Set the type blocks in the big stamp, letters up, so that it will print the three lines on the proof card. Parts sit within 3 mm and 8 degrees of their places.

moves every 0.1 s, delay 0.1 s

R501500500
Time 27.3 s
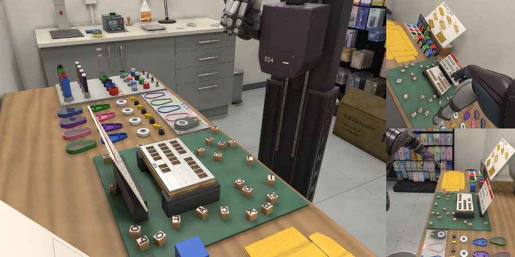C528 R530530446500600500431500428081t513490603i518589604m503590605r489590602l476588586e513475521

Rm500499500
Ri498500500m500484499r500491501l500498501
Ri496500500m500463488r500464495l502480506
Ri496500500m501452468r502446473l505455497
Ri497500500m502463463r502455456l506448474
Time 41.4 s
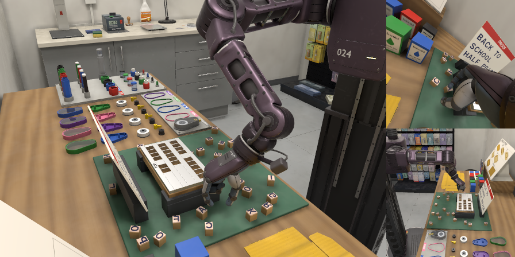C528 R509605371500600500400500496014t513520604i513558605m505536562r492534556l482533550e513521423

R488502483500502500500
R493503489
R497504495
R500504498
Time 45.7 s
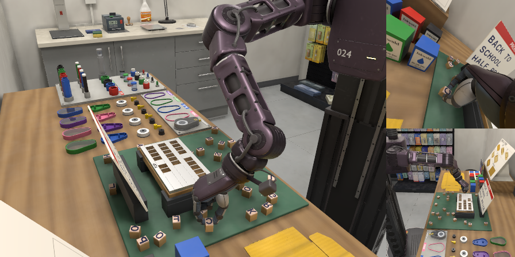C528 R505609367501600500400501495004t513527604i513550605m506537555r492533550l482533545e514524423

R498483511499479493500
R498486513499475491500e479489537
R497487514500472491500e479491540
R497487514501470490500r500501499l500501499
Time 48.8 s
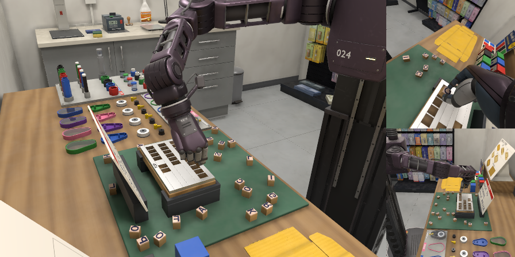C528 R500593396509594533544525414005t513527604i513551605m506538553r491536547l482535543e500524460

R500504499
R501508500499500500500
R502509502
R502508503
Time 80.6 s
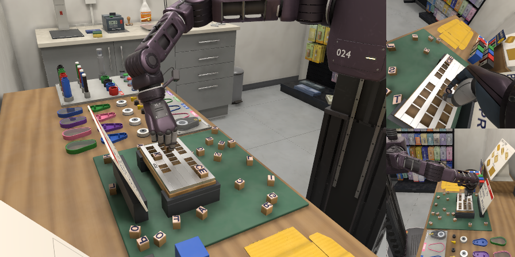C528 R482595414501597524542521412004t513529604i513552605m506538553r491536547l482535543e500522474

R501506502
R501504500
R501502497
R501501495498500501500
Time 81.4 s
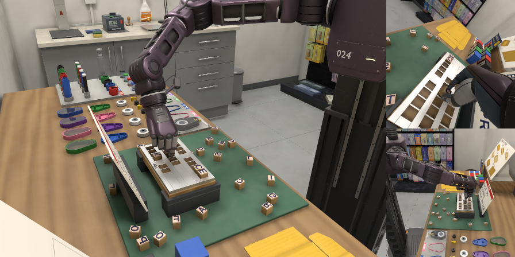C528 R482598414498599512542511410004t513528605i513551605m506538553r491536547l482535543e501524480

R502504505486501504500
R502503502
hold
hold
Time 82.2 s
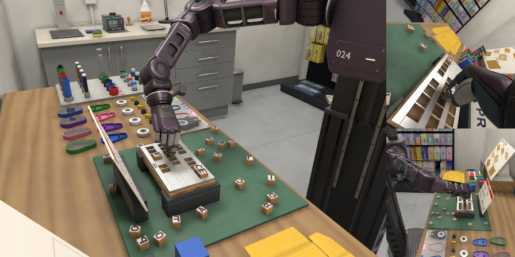C528 R482600416492599491541495409004t513528605i513552605m506538553r491536547l482535543e504528490

Rt500499500i500501500
Rt500497500i499503500
Rt500495500i500504500
hold
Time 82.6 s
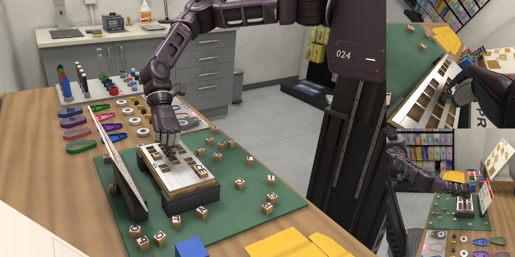C528 R482600416493599491541495409008t513525605i513555605m506538553r491536547l482535543e504528490

Rt500497500i500501500m500500502r500500501l500500501
Rt500498500m500499505r500500503
Ri500501500m500500505r500499503l500498504
Ri500501500m500500503r500498505l500499503
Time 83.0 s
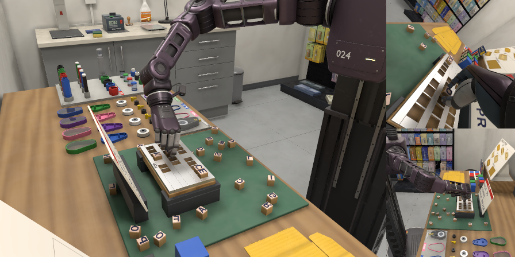C528 R482600416493599491541495409012t513522605i513556605m506537557r491535549l481534545e504528490

Rm500498504r500499503l501498503
Rm499499504r500500503l501499503
Rr500500503
Ri500499500
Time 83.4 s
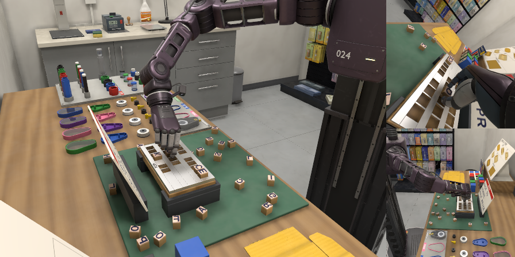C528 R482600416493599491541495409012t513522605i513557605m505536561r491534553l482532549e504528490

R501495499m500501502l500500501
R501489499r500500501
R503484501500498500500
R507485504500495500500
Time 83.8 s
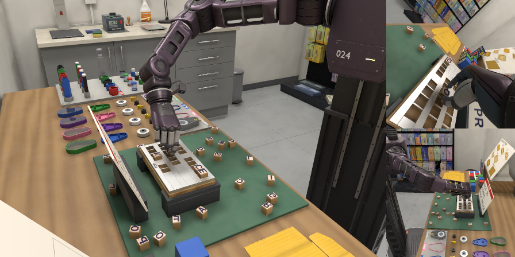C528 R482597416493599491542495409012t513522605i513557605m505537562r491534555l482532550e504527491

R514490507501491499500
R521498511502486499500e502496506
R528505515503480498500e502498505
R535512519503475498500e502503504
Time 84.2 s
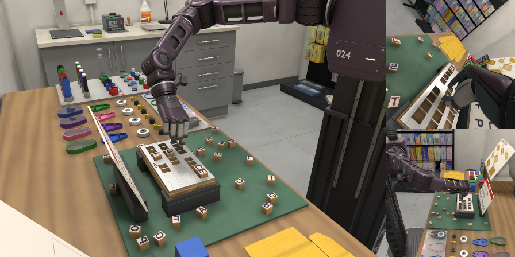C528 R490595420495600492557496418012t513522605i513557605m505537563r491534555l482532550e505525493

R541516522504472498500e502505504
R543517523504470499500e501503502
R541516522504471499500e500504499
R535514519504475499500
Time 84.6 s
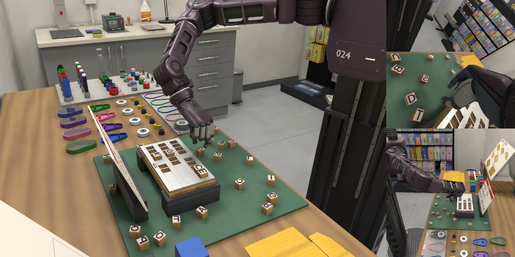C528 R504601428499600495582498443012t513522605i513557605m505537563r491534555l482532550e506526494

R528512515504481499500
R520511510503486500500
R511508505501492500500
R505507502
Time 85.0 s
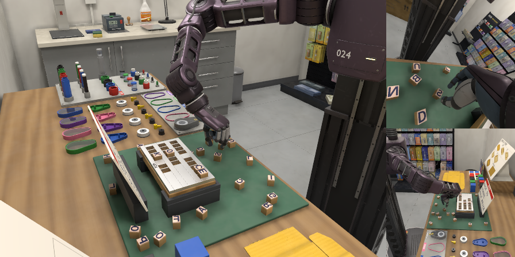C528 R514606434500600500594500465012t513522605i513557605m505537563r491534555l482532550e505528493

R502504500
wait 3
R501500500
hold
hold
R501504500t500498500i500502500
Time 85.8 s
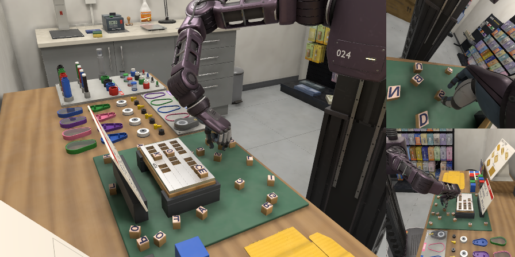C528 R514608434500600499594500466012t513522605i513557605m505537563r491534555l482532550e505529493

R502509500
R502513499501500500500
R501513499
R501511499
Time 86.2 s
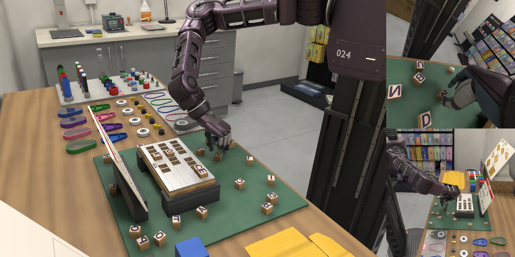C528 R515611434500600500594500466015t512520605i513558605m505537563r491534555l482532550e505531491

R501507500
R501503500
hold
hold
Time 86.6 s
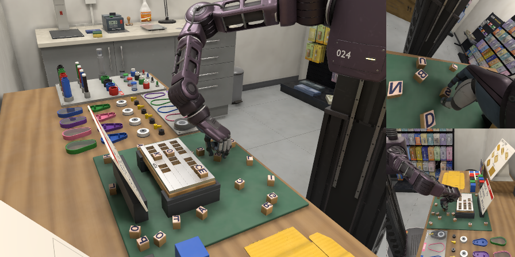C528 R515614434500600500594500466015t512520605i513558605m505537563r491534555l482532550e505532491

Rt500506500i500495500
hold
Rt500506500i500494500
Rt500505500i500494500
Rt500504499i500495499m500500499
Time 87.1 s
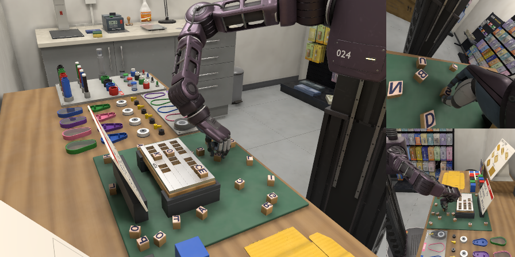C528 R515614434500600500594500466009t512524605i513555606m505537563r491534555l482532550e505532491

Rt501509497i501491497m500500498r500500498l501501499
Rt501514495i502486495m500500497l501500498
Ri502487495r500500497
Rt501515495i502486495m500500497l501500498
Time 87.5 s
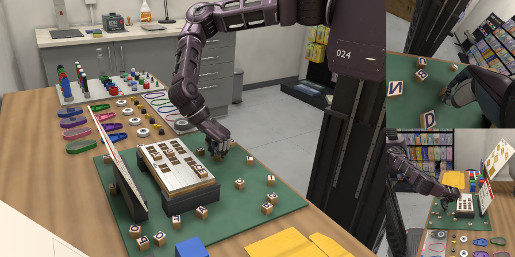C528 R515614434500600500594500466007t512525604i513553605m505537561r491534554l482533548e505532491

Rr500500498l501500498
Rm500500497r500500498
Rr500500498l500500498
R501498499
R501492499m500500498r500500498l500500498
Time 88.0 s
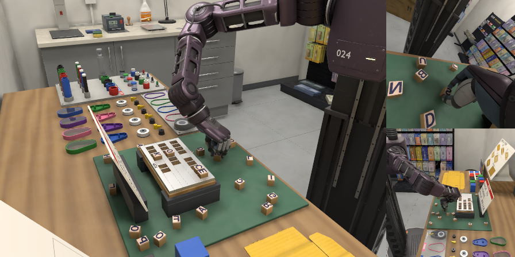C528 R515614434500600500594500466007t512525604i513553605m505537557r492534551l482533545e505532491

R500484499500501501500
R498481499499506501500
R495481499499512502500m500500498r500501498l500501499
R491484498499519503500
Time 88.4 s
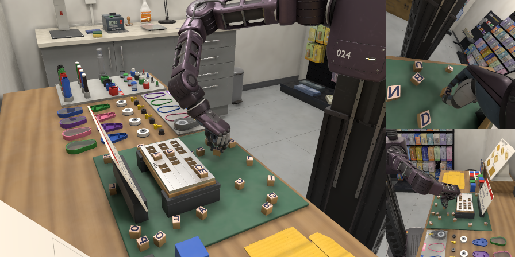C528 R513608434499600499591501458007t512525604i513553605m505537555r492534549l482533544e506529495

R487486497499525504500e507489520
R485489496499529504500m500501498r500501499l500501499e507490518
R484489496499531504500e508489519
R484490496500532505500
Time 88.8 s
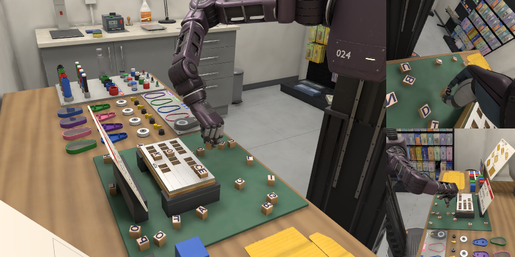C528 R507603433493600500569505428007t512525604i513553605m505538553r492535547l482534543e509525502

R484490495500532505500
R484490495501532505500
R484490495501533505500
R484490495502533505500
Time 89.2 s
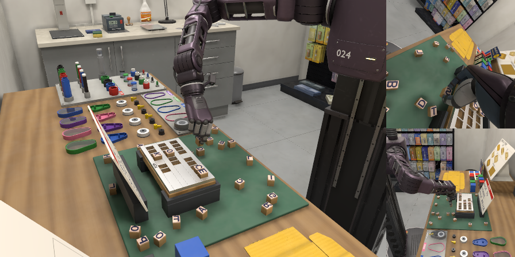C528 R500599431487599506530509405008t512525604i513553605m505538552r492535547l482535543e511523507

R484490495502533504500
R483489494503533504500
R482490494503532504500
R482491494504532503500
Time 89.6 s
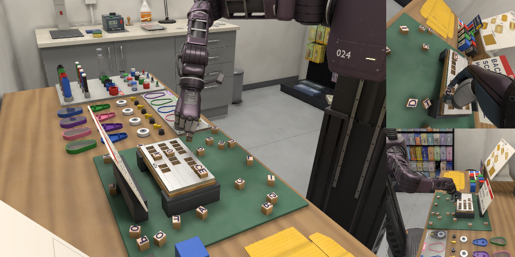C528 R493595430487598515486513402008t512525604i513553605m505538552r492535547l482535543e511522506

R482492495504532503500
R481493495504533503500
R481495495504533502500e489498477
R481497494505532501500
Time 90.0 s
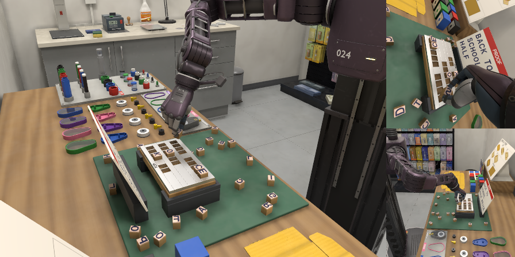C528 R485592428493597525445517418008t512525604i513553605m505538552r492535547l482535543e507522499

R480498494505531501500
R482499495505529501500
R484500496504526500500
R488500497503520500500
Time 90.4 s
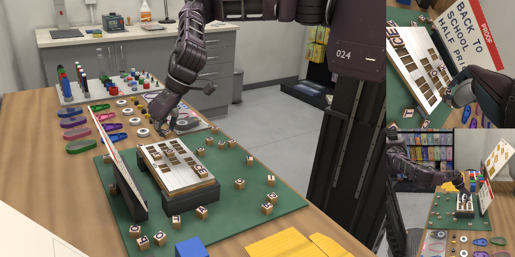C528 R478592427505595532417521448008t512525604i513553605m505538552r492535547l482535543e503522489

R492501498502513500500
R496502499501507500500
R499503499501503500500
R500502500501501501500
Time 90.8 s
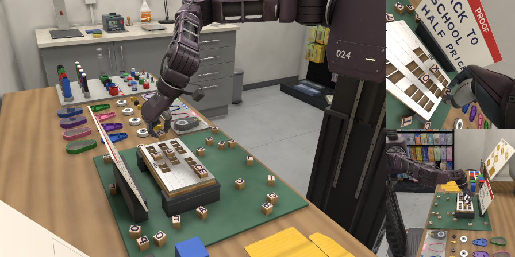C528 R475593426509594533411523460008t512525604i513553605m505538552r492535547l482535543e502523485

hold
hold
hold
hold
R502504500
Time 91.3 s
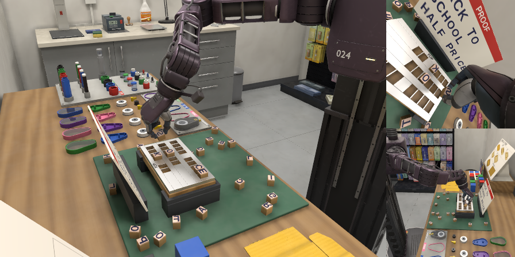C528 R475593426509594533411522460008t512525604i513553605m505538552r492535547l482535543e502523485

R502509501499500501500
R502510503
R502508503
R502506502
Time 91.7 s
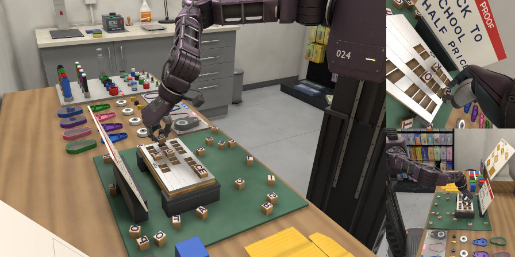C528 R476596427508594532411521460008t512525604i513553605m505538552r492535547l482535543e502524485

R501504500
R500502497
R499501495499501500500
R500501498490501503500
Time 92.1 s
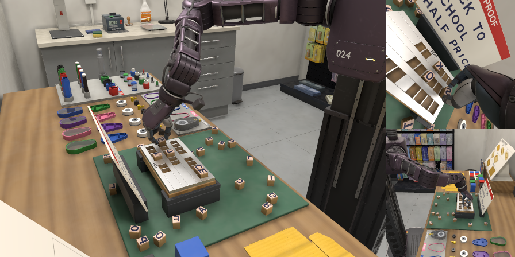C528 R475598427508594532411521460008t512525604i513553605m505538552r492535547l482535543e502525484

R502502504480500505500
R503503508476500506500
R503503508478500506500
R503503504486500504500
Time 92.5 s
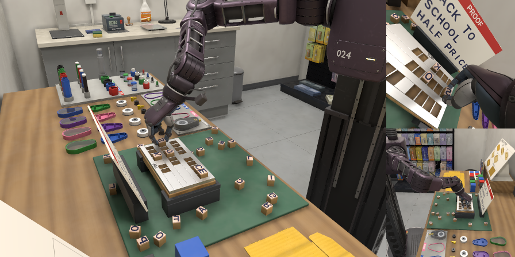C528 R476599428501600505410503457008t512525604i513552605m505538552r492535547l482535543e507528497

R503502501
hold
R501500500
hold
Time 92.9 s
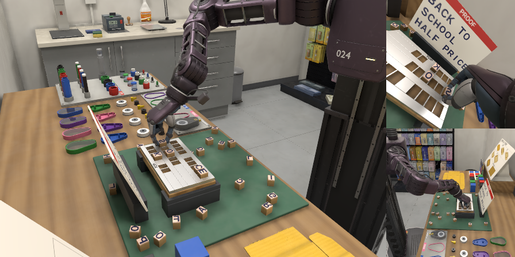C528 R476600428499600500410499457008t512525604i513552605m505538552r492535547l482535543e508528500

hold
hold
Rt501507498i501493498
Rt500501500i500499500
Rt500498500i500502500
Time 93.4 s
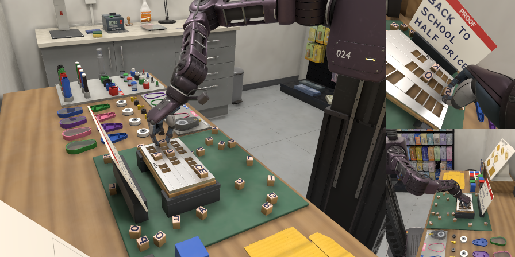C528 R476600428499600500410500457009t512524604i513553605m505538552r492535547l482535543e508528500

Rt500496500i500504500
hold
Rt500497500i500503500
Ri500502500m500499504r500500501l500499502
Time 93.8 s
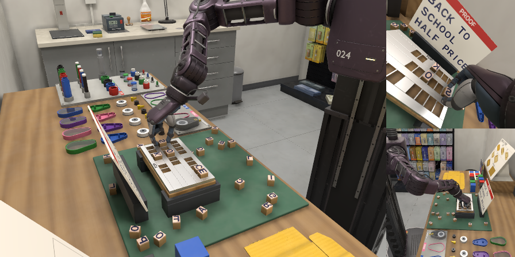C528 R476600428499600500410500457014t512521604i513557605m505538552r492535547l482535543e508528500

Rt501499500m500498506r500499505l500499504
Ri500501500m500499507r500500504
Rm500499504r500499503
Rm500499503r500500502l501499503
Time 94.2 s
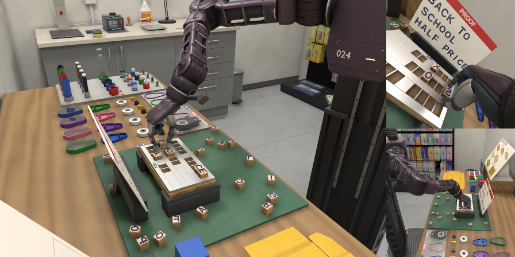C528 R476600428499600500410500457015t513520604i513559605m505536559r492534552l482533547e508528500

Rm500500502
Rm500500502r500500502
R501498499l500500501
R501492499m500500502r500500502l500500501
R501485498
R503481493499500502500l500500501e499493499
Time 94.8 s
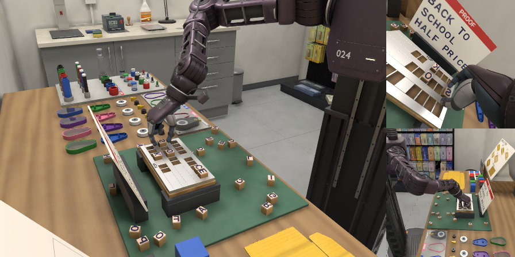C528 R476598428499600500410499457015t513520604i513559605m505536562r492534554l482532549e508527500

R505482485498500504500e497495495
R508487472496500508500e493500485
R510491461495500510500
R513494451495501512500
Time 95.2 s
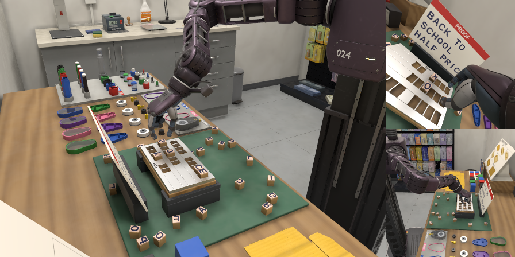C528 R478592421492600496410491457015t513520604i513559605m506536563r492534555l482532550e506527494

R514496447496502513500
R513497453499504511500
R510498462502506507500
R510499467503507504500e494490448
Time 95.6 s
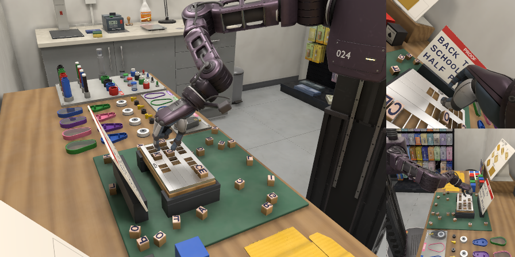C528 R482590401477597494411476461015t513520604i513559605m506536563r492534555l482532550e502533475

R509502468505508502500e496465431
R507504466509510501500e503456420
R505509465512513499500e514468417
R506517463514515495500e523486424
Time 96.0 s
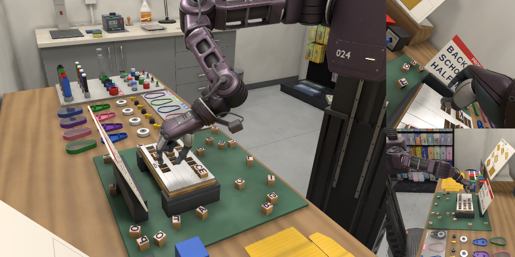C528 R484592390474597503408477469015t513520604i513559605m506536563r492534555l482532550e501522454

R507523463515515491500e530501430
R507527464514514489500e535515437
R507526469511511490500
R506521478508508492500
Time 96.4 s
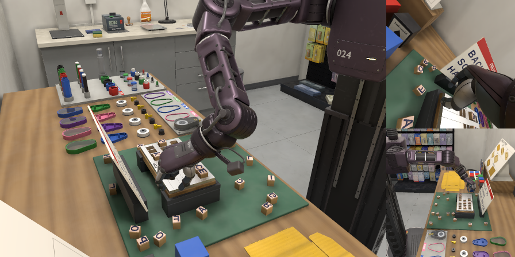C528 R486602375490595528401493487015t513520604i513559605m506536563r492534555l482532550e515524420

R504514488504504495500
R501508496502502498500
R500504499
R500502500
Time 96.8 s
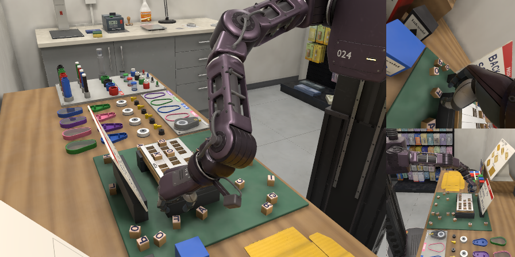C528 R488607370498594534400501492015t513520604i513559605m506536563r492534555l482532550e520530416

hold
hold
hold
hold
R502504500t500502500i500497500
